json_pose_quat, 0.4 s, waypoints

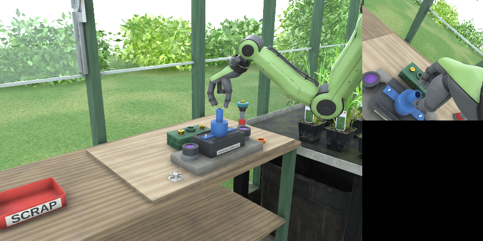R 531 -241 216, 0 0 -100, 95 -33 0, 32, tips 15 23 125, 24 71 126, 6 70 126, -10 41 66. Base. Camera 219 758 486, 40 -86 -31, -91 -42 -2
{"arm": {"position": [0.531, -0.241, 0.216], "rotation": [0.000, -0.814, -0.581, -0.001], "gripper": 0.032, "thumb": [0.015, 0.023, 0.125], "index": [0.024, 0.071, 0.126], "middle": [0.006, 0.070, 0.126], "ring": [-0.010, 0.041, 0.066]}, "base": [0.000, 0.000, 0.000]}

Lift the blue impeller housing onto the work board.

{"arm": {"position": [0.531, -0.241, 0.189], "rotation": [0.000, -0.810, -0.586, 0.000], "index": [0.024, 0.070, 0.126]}}
